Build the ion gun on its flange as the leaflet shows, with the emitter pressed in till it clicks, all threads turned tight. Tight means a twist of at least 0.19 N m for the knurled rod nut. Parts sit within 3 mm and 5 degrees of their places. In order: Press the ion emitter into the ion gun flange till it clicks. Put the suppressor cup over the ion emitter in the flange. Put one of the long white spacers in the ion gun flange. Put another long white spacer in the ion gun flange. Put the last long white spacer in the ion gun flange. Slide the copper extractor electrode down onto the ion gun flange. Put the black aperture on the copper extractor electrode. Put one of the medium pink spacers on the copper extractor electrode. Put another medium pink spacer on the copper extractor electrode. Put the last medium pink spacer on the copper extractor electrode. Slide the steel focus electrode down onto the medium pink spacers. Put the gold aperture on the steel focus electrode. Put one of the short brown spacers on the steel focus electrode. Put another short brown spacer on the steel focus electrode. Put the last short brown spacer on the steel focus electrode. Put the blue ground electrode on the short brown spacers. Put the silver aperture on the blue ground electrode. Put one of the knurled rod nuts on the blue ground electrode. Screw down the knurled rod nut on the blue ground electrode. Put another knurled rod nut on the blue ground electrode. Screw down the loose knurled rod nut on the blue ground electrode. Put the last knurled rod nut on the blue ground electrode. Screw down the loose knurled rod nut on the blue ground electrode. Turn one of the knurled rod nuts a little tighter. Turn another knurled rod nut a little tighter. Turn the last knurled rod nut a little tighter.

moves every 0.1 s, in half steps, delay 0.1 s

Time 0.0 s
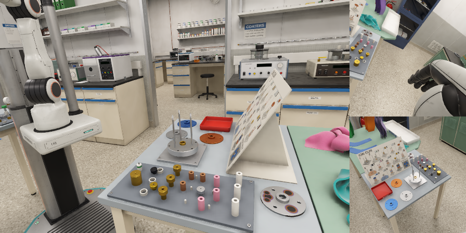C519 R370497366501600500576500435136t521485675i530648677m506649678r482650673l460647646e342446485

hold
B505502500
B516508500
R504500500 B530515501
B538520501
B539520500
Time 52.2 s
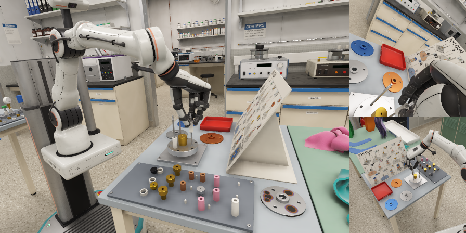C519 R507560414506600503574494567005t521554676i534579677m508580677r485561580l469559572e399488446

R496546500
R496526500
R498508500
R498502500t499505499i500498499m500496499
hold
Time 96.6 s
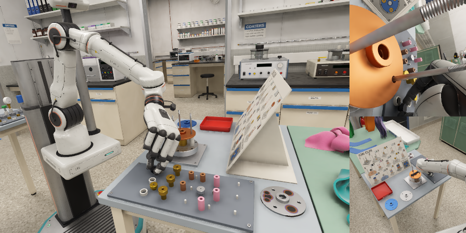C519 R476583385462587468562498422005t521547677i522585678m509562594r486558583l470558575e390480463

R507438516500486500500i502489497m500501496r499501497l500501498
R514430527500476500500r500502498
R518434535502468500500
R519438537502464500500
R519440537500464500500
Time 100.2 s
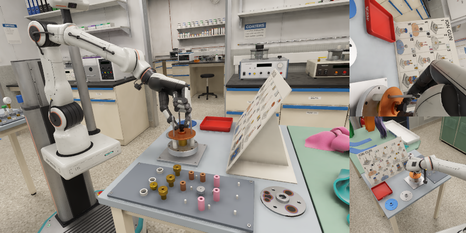C519 R499563418517584448596498528005t522548676i523585679m509563589r485561580l469560573e365476472

R498502498
R498506498500498500500
R498508500
R498506500
R498506500
R498506500
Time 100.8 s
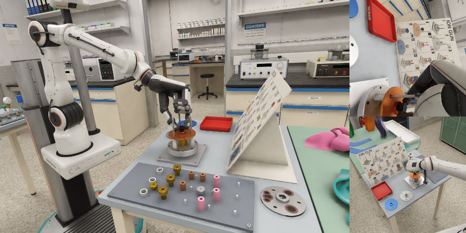C519 R499564418517584448596498529005t522548676i523585679m509563589r485561580l469560573e366476472

Rt501511497r500501499
R498500500
hold
hold
R498500500t501505499i501494498
R498502500t501500500i500499500
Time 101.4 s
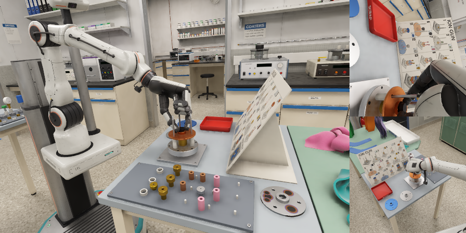C519 R499565418517584448596498529006t522548676i523585679m509563589r486561579l469560572e366476472

Rt500499500i500501500
Rt500499500i500502500
Rt500498500i500502500
Rt500498500i499503500
Rt500497500
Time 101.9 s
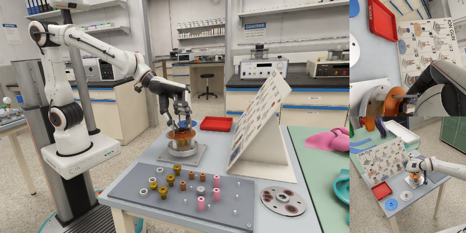C519 R499565418517584448596498529010t522545677i522588679m509563589r486561579l469560572e366476472

hold
R498492498t500500499
R498482498t500502500
R498466500t500501500i500501500m500500503r500499502l500499502
R498446500i500500499m500496506r501495505l499500504
R498432500m500499510r501499507l500498505
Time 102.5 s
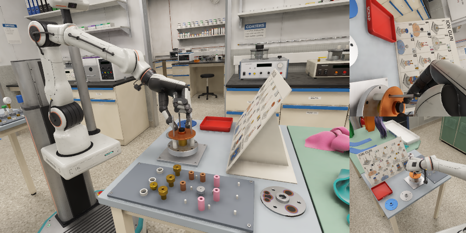C519 R499562418517584448596498529012t522544676i522590679m509563590r486561580l469559573e365476472

R498430498m500500506r500499505l502497508
R500440498m500500504r499499503
R500458498m500500503r499501505l500500502
R498478500r500501505l500500503
R498492500m499500503r500500503
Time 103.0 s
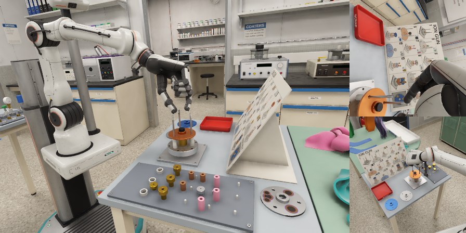C519 R499546418517584448596498529011t522544676i522590678m509561600r486558588l469556582e362476474

Rm499500503r500499502
Rm500500503r500499502l501499501
Rm500501503
hold
hold
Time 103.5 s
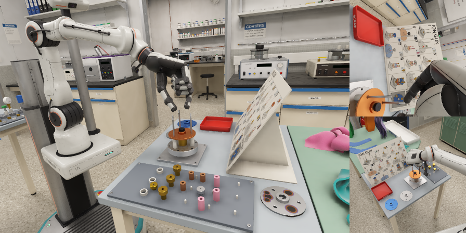C519 R499545418517584448596498529011t522544676i522590678m509561604r486557593l470555585e362476474

R498500498
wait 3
Rt500498501i500502501m500500502
Rt499486503i500517504m499501517
Rt499465503i503535503m498513544
Rt500456500i507545499m497554564
Rt501458496i509535496m501584551
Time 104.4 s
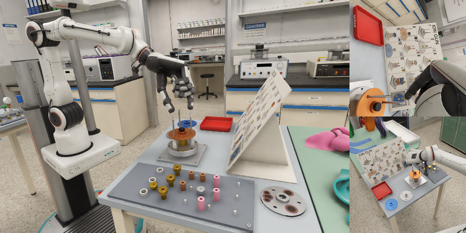C519 R499545418517584448596498529037t521528680i523610682m508563627r486557593l470555585e362476474

Rt501473496i509522496
Ri505510498m503535503
Rm501510499
hold
Ri500501500
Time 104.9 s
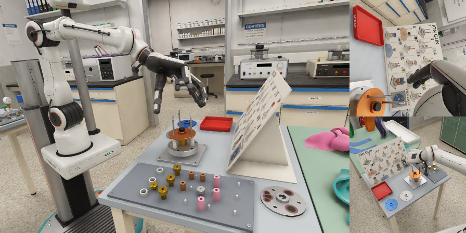C519 R499545418517584448596498529136t522484675i533648677m509648678r486557593l470555585e362476474

hold
hold
R500484498
R501470492502502502500t500507501i500497500m500497500
R506462475508502501500t500513501i500492500m500491500
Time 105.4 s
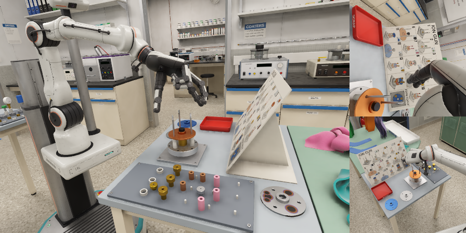C519 R499543417517584448596498529136t522484675i533647678m509649678r486557593l470555585e362476474

R515466459512500503500t499515501i500490500m500487500
R520482446516500503500t499513500i500493499m500487500
R522502440518500505500t500513500i500491499m500487500
R524514436518500505500t500513500i500489500m500488500
R524518438518500503500t500514500i501488500m500488500
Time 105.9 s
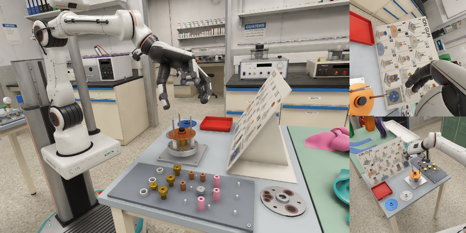C519 R504539406513591460596498528102t521507677i533631678m509630678r486557593l470555585e373476468

R522518438518500503500t500512500i501488500m500488500
R522516438516500503500t500510500i500488500m500488500
R524518438516500503500t500509500i500488500m500488500
R524518438518500503500t500508500i500488500m500488500
R522518438518500503500t500508500i500488500m500488500
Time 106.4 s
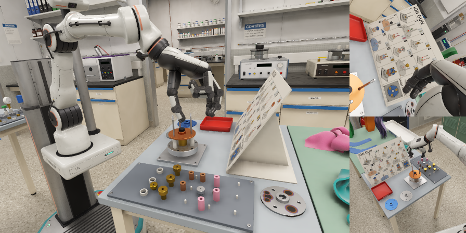C519 R511545390510597477596497529065t521525677i534611678m509610678r486557593l470555585e390482454

R522518440516500503500t500509500i500488500m500488500
R522518440516500503500t500509500i500488500m500488500
R524520438518500503500t500509500i500488500m500488500
R522522442518500503500t500510500i500488500m500489500
R520526446516502503500t500510500i500494500m500495500
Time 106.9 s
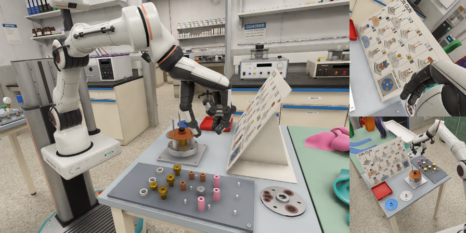C519 R517550374506600495596496529032t521538677i534591678m509590678r486557593l470555585e406497434

R513540461510502501500t500500499
R508552477506500500500t500503499i499496499m500496499r500500499l500501498
R504546494t500503500i500498500m500499500r500500501l500501500
R500536498t500503500i500499500m500499500r500499500
R498518500t501506499i500497499m500498499r500500497l501500498
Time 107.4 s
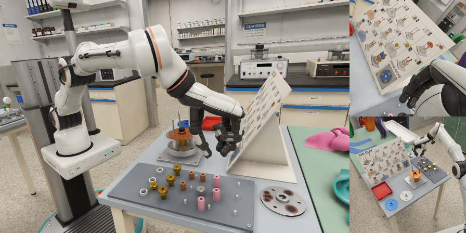C519 R520562367505600503596495528018t521546676i534585678m509585678r486557594l470556584e414511423

Rt500501500i500501500m500501500r499500500l501499500
Rt500502500i500499500m500499500r500501500
Rt500504499i499498500m500498500r500501498l500500498
Rt500499500i500501500m500501500r500500501l500500501
Rt499498501
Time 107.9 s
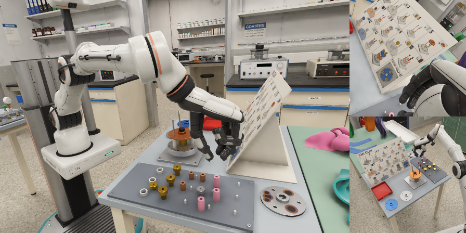C519 R520564367505600502596495528011t522550675i533582678m509583677r486558591l470556583e413510423

R498498502m500502501
Rt500499501
R498496502
hold
R496498502
hold
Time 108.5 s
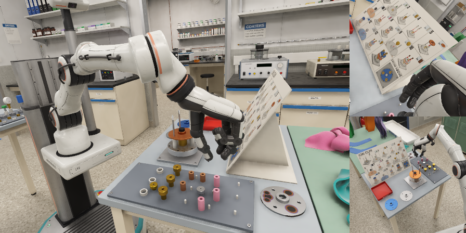C519 R520563367505600502596495528017t521547677i534585678m509585678r486557594l470555585e413510423

R498502500
R498512500
R498528500
R498542500
R498546502
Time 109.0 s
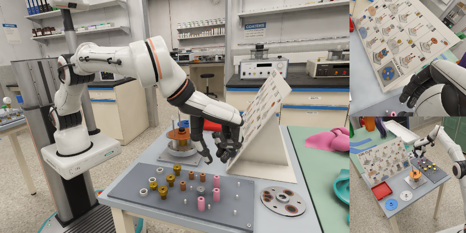C519 R520567367505600502596495528017t521547677i534585678m509585678r486557594l470555585e413510424

R498536502
R498520500
R498506500
hold
hold
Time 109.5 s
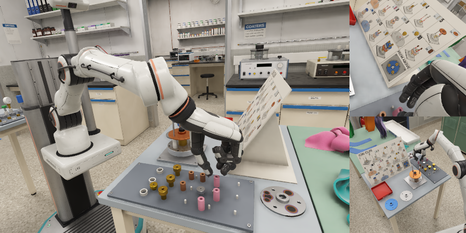C519 R520575367505600502596495528017t521547677i534585678m509585678r486557594l470555585e413510424

R498512500
R498524500
R498530502
R496524500
R496514500
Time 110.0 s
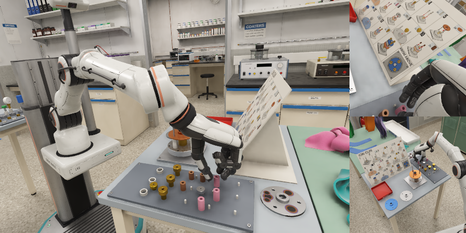C519 R521580367505600502596495528017t521547677i534585678m509585678r486557594l470555585e413510423

hold
hold
Rt500504500i500498500m500497500
Rt500506500i500496500m500495500
Rt500506500i500496500m500494500
